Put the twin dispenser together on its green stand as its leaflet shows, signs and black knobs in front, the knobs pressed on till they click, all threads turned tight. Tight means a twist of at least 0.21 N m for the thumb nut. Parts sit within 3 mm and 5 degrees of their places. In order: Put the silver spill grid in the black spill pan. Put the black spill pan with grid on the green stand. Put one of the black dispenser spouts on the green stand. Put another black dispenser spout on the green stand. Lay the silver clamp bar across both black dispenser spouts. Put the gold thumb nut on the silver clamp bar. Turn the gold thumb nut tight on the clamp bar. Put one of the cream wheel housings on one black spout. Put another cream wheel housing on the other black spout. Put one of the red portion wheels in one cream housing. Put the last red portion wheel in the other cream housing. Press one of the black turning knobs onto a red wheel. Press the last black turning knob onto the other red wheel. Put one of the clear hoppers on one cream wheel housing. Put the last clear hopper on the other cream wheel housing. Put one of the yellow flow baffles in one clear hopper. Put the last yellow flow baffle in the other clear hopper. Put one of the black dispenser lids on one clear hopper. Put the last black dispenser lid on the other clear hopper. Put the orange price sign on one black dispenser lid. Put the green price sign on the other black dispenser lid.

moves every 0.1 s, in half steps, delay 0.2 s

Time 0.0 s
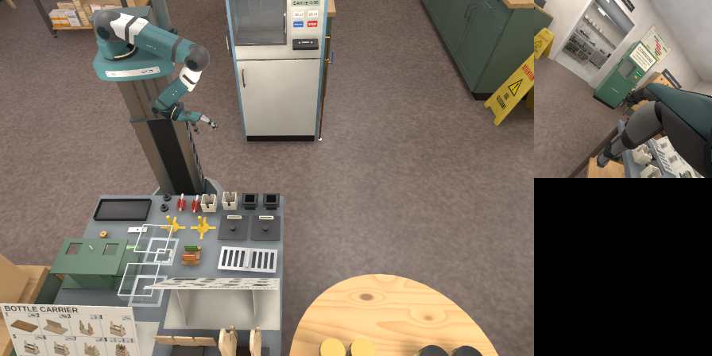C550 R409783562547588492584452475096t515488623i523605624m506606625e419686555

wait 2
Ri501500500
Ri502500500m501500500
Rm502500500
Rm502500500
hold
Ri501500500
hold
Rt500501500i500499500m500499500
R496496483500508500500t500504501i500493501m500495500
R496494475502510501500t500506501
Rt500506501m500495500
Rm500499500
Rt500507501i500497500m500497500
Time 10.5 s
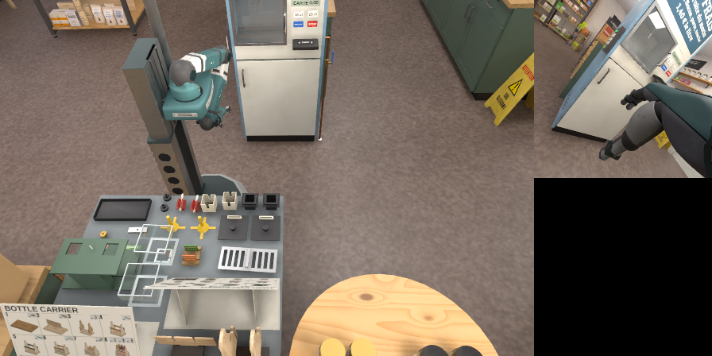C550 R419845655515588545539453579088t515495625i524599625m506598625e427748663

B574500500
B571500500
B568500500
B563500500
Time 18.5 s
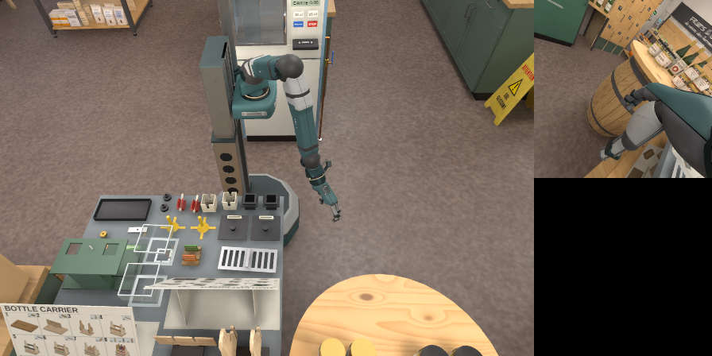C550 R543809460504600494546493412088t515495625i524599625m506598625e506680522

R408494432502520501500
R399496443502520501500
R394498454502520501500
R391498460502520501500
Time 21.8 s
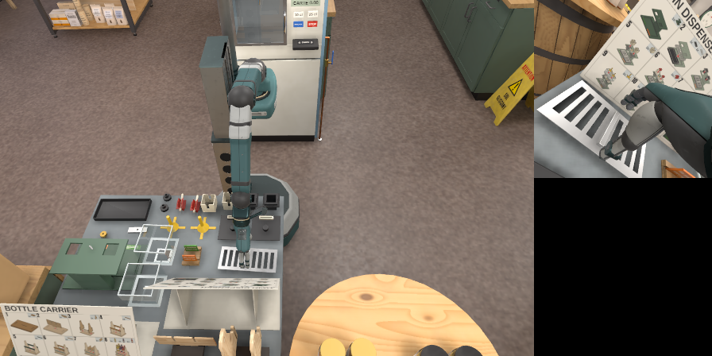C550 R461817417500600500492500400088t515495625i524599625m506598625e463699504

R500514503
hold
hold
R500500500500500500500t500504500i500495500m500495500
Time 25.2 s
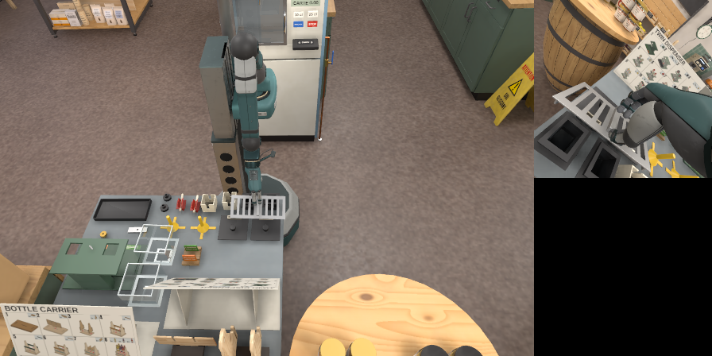C550 R471799473500600500499500400030t516527623i524572625m506572624e468662527

Rt499497502i500498501m500498501
Ri501499501m500498501
Rt499498502i501498501m500497501
Rt500503501i500496501
Rt500504500i500495500m500496500
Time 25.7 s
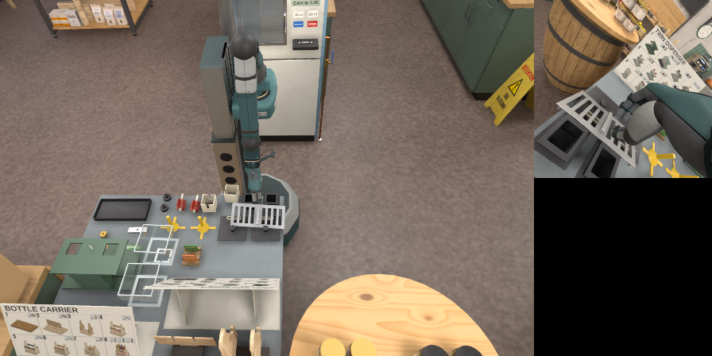C550 R471799473500600500499500400022t515529624i523567625m506566625e468662527

Rt500505500i500494500m500495500
Rt500505500i500493500
Rt500505500i500494500m500496500
Rt500505500i500493499m500495500
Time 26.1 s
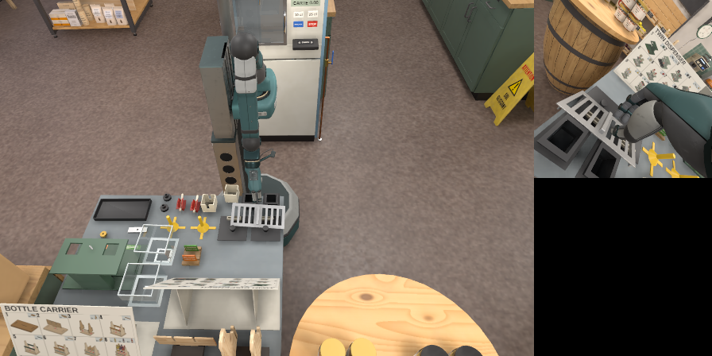C550 R471799473500600500499500400014t515533624i524561626m506561625e468662527

Rt500505500i500493499
Ri500496500m500496500
Rt499497501i500506502m500495498
Rt499480503i501524504m499488485
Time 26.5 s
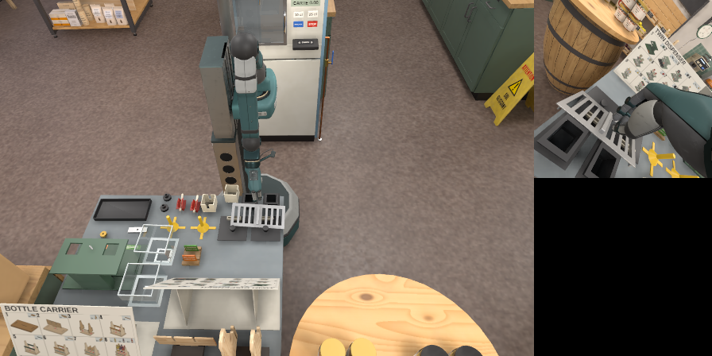C550 R471799473500600500499500400001t516539625i524553625m506556625e468662527

Rt500470503i497540502m499485466
Rt501463500i492543497m501493457
Rt501470497m501501468
Rt500478496i494515496
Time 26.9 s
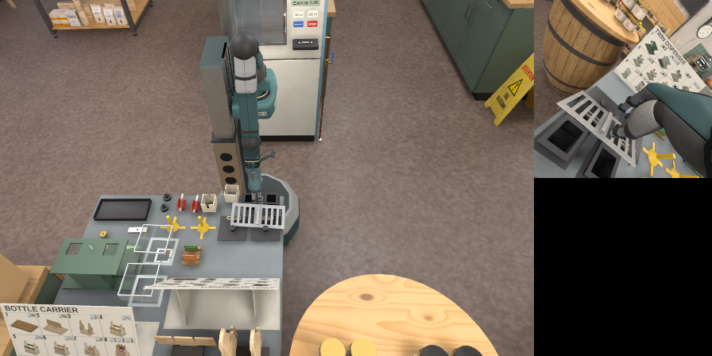C550 R471799473500600500499500400021t515523628i525575629m505542607e468662527

Rt499487497i497506498m500502495
Rm500501498
Rt500497499
R500502497503500500500t500505501i500496501
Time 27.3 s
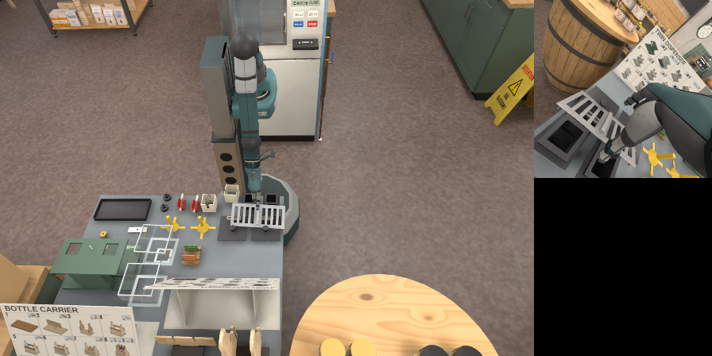C550 R471799473500600500499500400067t515491624i516604624m506543575e468662527

R499518483514502499500
R498536466527504497500t500504501i500496501
R496546456535506496500i500498500
R496546456535506496500i500498500
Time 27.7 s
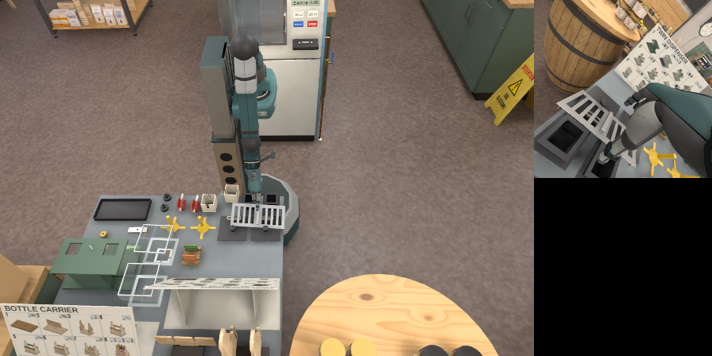C550 R471800472500600504498504400065t515493624i515602625m506543574e468663526

R496546456535506496500
R497544460532506497500
R498528475521504497500
R498510490508502499500
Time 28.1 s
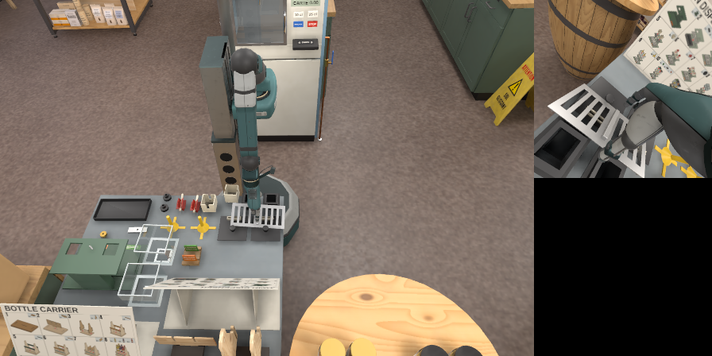C550 R471810464503596528494529404062t515494625i515599625m506543574e468673517

hold
hold
hold
hold
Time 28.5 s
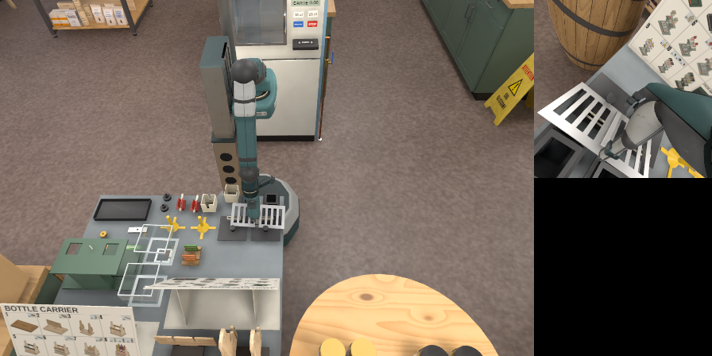C550 R470813462505592538493538408062t515494625i515599625m506543574e468678514

hold
R499514507
R498528511498502499500
R499530513
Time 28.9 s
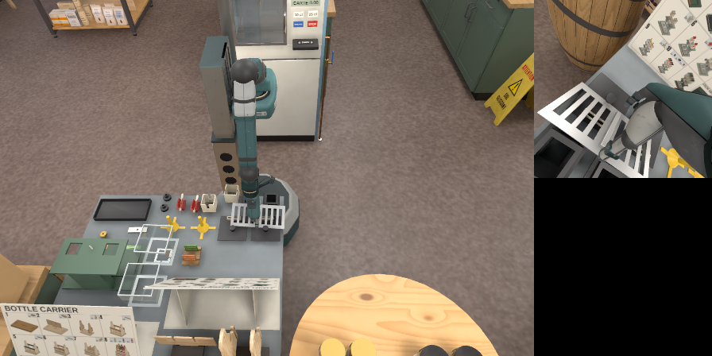C550 R470813461505593538493538408062t515494625i515599625m506543574e468678514

R499522510
R500512506500500500500
R500504503
hold
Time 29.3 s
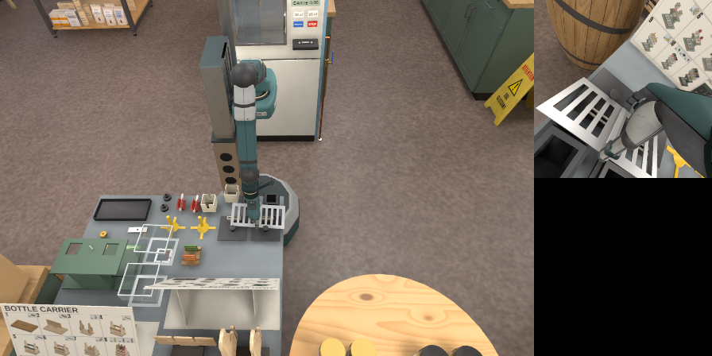C550 R470818464505593537492537408062t515494625i515599625m506543574e467681512

Rt500504500i500493500
hold
Rt500504500i500494500
Rt500504499i500499500
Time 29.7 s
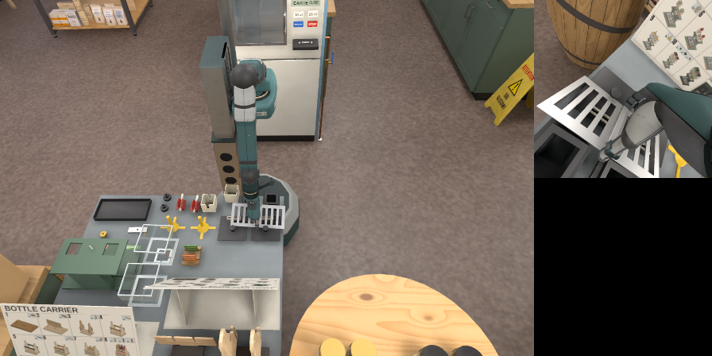C550 R470819464505593537492537408060t515495625i515597625m506543574e467681512

R500500500t500504500
Rt500504500
Rt500504501i500493501
Rt500511501i500485501m500500497
Rt500518501i501479500
Rt500520500i501479499m500500497
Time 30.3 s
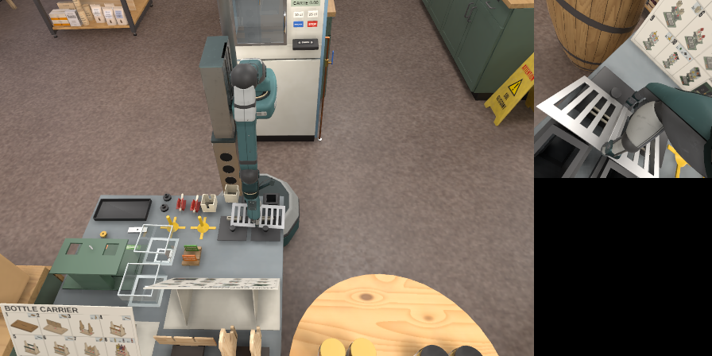C550 R470819464505593537492537408052t515500624i515593625m506543574e467681512

Rm500500497
Rt501520500i501481500m500500497
Rm500500497
Rm500500497
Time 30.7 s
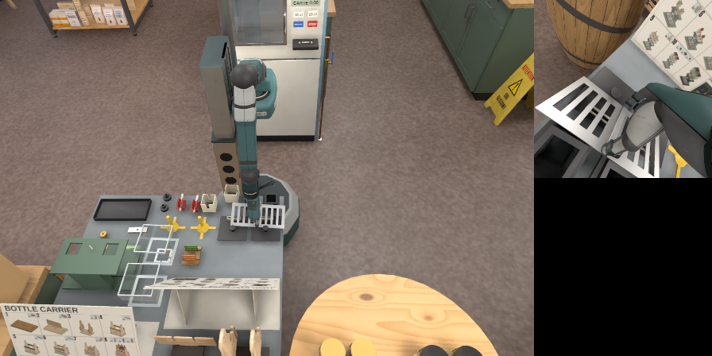C550 R470819464505593537492537408051t515501625i515590625m506543571e467681512

hold
Rm500500497
hold
R500500500503500500500m500500497
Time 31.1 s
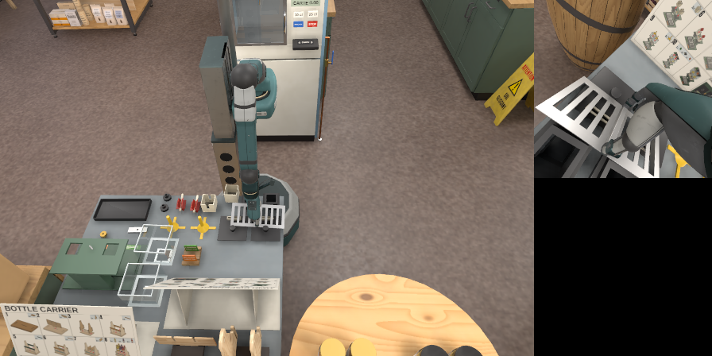C550 R470819464505593537492537408051t515501625i515590626m506544567e467681512

R500496497511502499500
R501490496517502499500
R500486500t501519500m500502499
R499480510500500500500
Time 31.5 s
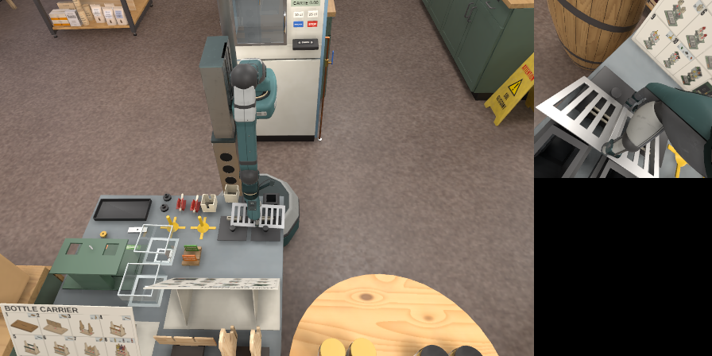C550 R470819464505592540492540409051t515501625i515590626m506544564e467682512

R500470516489498501500
R501460514477498501500
R501456514472498502500
R501458514469496502500
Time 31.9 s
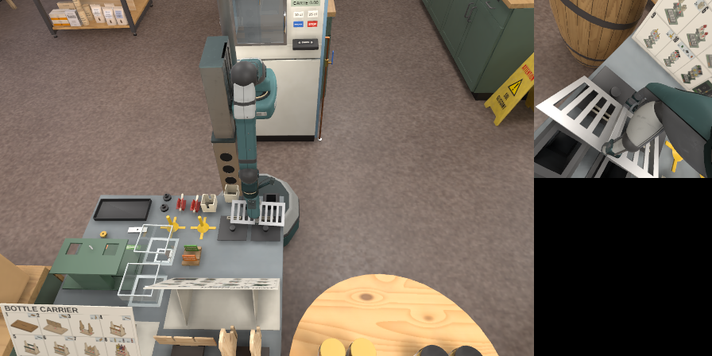C550 R470815465506591541492542409052t515501625i515591626m506545563e467678514

R501462514466496502500
R502466515466496502500
R502468515466496502500
R501470514469496502500
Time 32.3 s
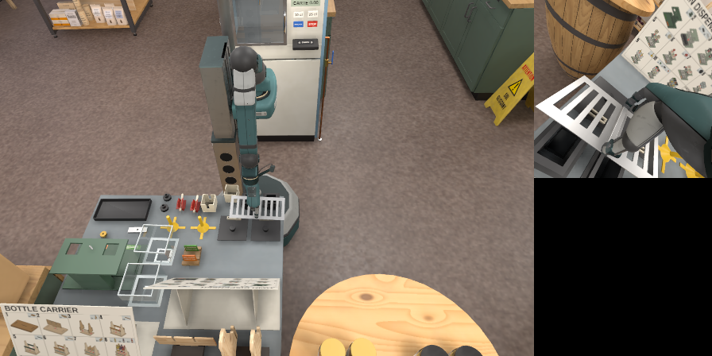C550 R470807467503598520493520402052t515501625i515591626m506545563e468669520

R501482508480498501500
hold
R500500500
R500498500500500500500
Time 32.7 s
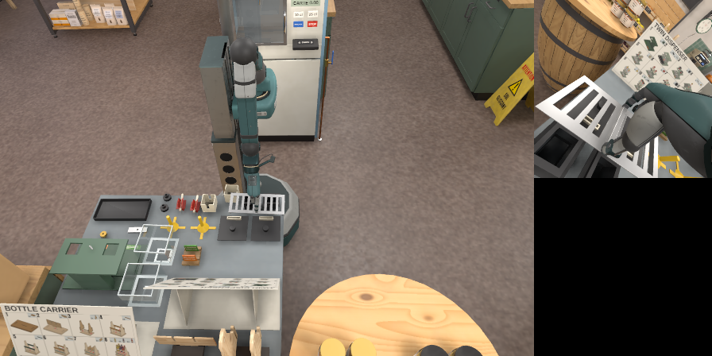C550 R470801469502600499495499400052t515501625i515591626m506545563e468665524

hold
hold
hold
R522494509500498497500
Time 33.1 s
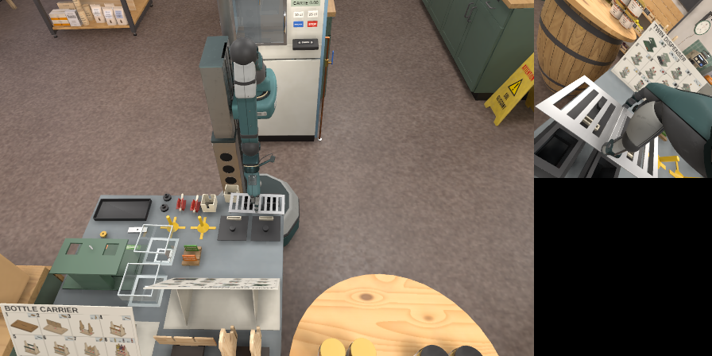C550 R471801469502600499495499400052t515501625i515590626m506545563e468665524

R542490519498496496500
R551486524498494496500
R550488522498494496500
R533492513500496497500
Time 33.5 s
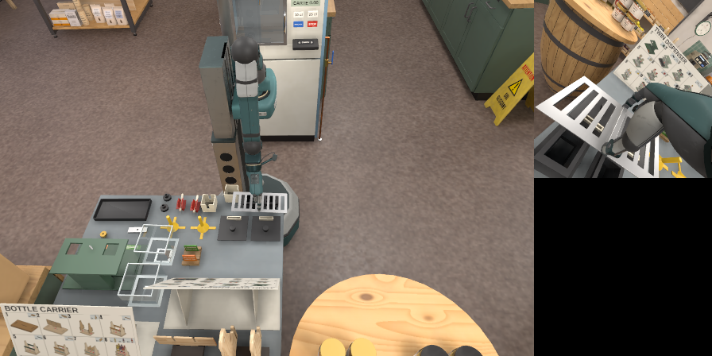C550 R473801470503600499496499400052t515501625i515590626m506545563e470664525

hold
hold
hold
hold
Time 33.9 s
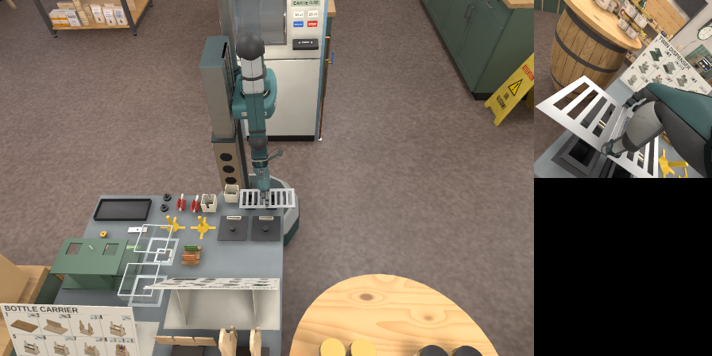C550 R481799474505600498500498400052t515501625i515590626m506545563e473662527

B497500500
B490500500
B483500500
B476500499
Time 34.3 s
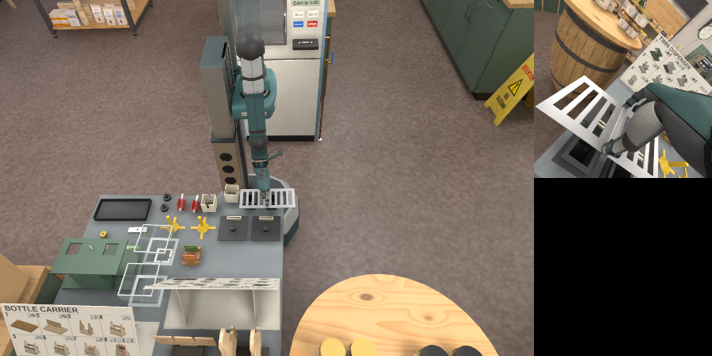C550 R481799474505600498500498400052t515501625i515590626m506545563e473662527

B469500499
B462500499
B456500499
B450500499
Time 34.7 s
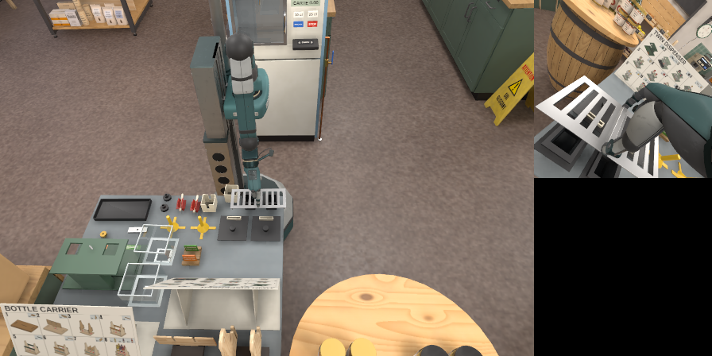C550 R470799474505600498500498400052t515501625i515590626m506545563e464662527

B444500499
B440500499
B435500499
B432500499
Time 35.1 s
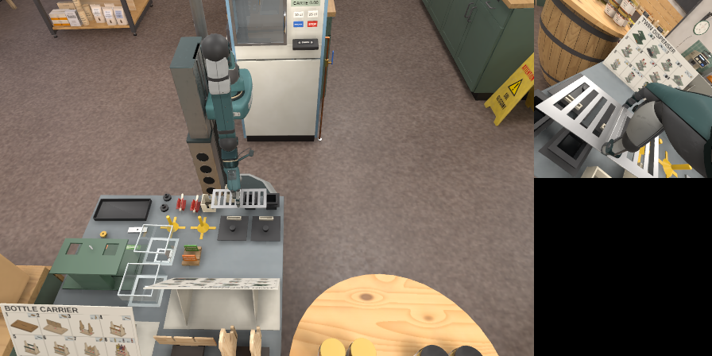C550 R451799475505600498499498400052t515501625i515590626m506545563e443662528

B429500499
B427500498
B424500498
B423500498
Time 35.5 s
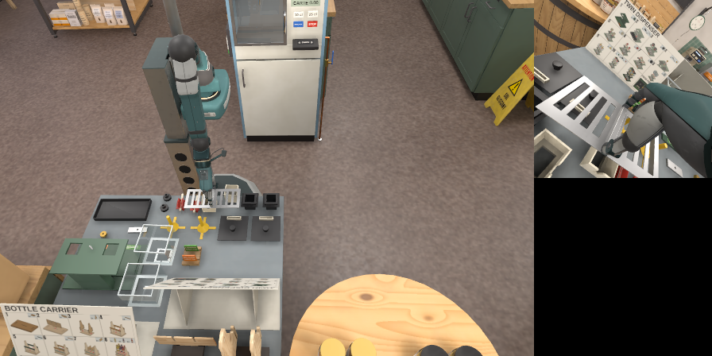C550 R420799476505600498499498400052t515501625i515590626m506545563e416662529

B423500499
B424500499
B425500499
B427500498
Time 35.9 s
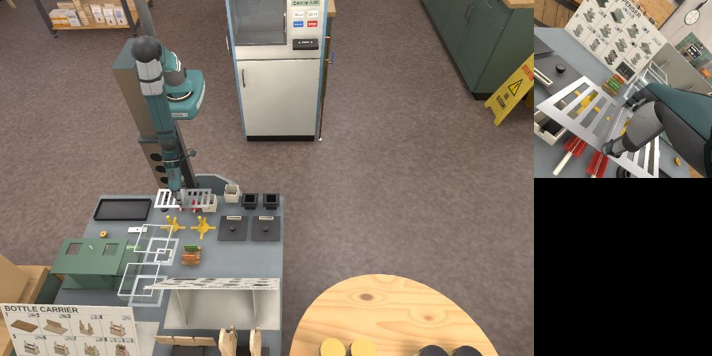C550 R387799477505600498499498400052t515501625i515590626m506545563e384662530

B429500498
B433500499
B437500499
B441500499
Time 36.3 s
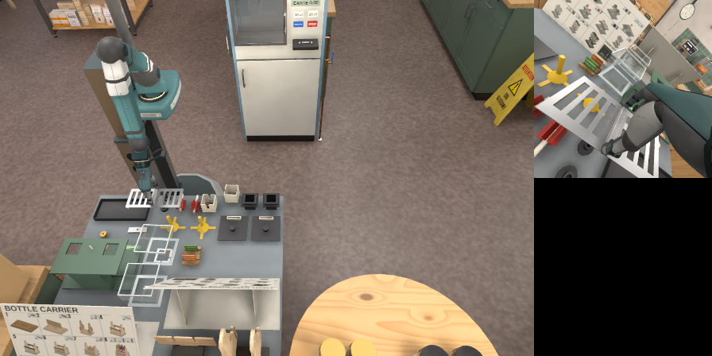C550 R357799478505600498498498400052t515501625i515590626m506545563e353662531

B445500499
B451500499
B458500499
B464500499
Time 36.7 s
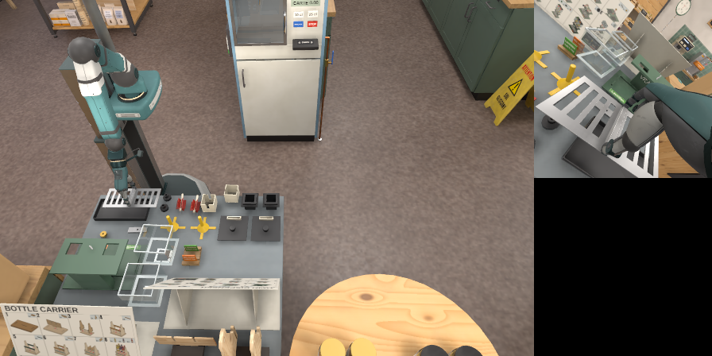C550 R333799479505600498498498400052t515501625i515590626m506545563e328662532

B471500499
B478500500
B485500500
B492500500
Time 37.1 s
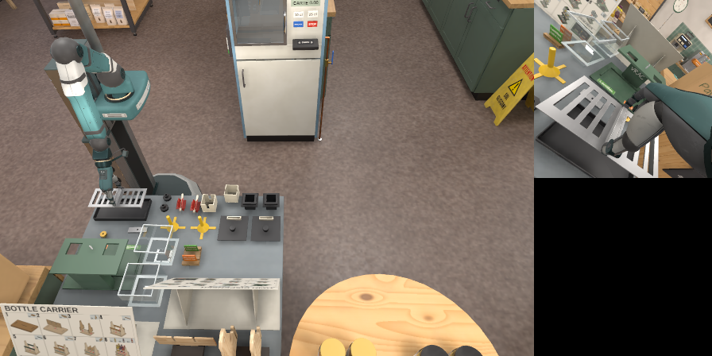C550 R318799480505600498498498400052t515501625i515590626m506545563e313662533

hold
hold
R500502500
R494522500
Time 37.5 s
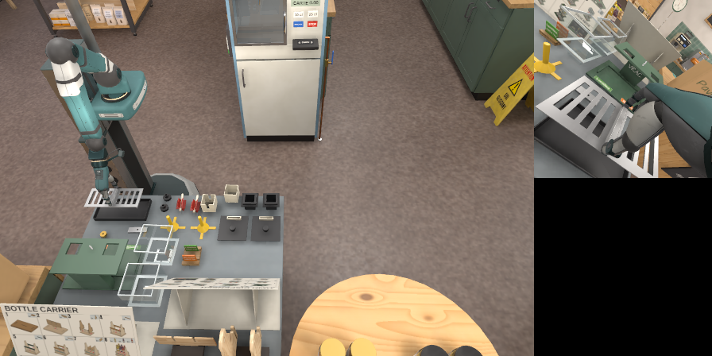C550 R315799480505600498498498400052t515501625i515590626m506545563e309662533

R492546501
R489558501
R489560501500500503500
R486558501
